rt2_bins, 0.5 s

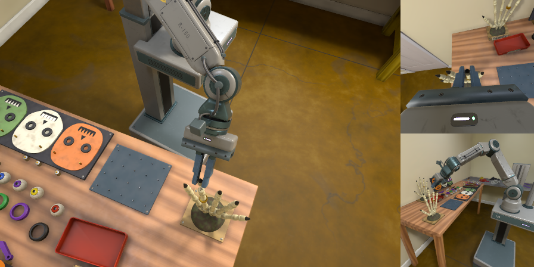R 392 -536 263, 17 -69 -70, -98 -11 -13, 13. Base. Camera 474 -728 871, -20 43 -88, 88 48 3

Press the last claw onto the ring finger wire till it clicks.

0 131 126 109 128 128 128 255 128 128 128
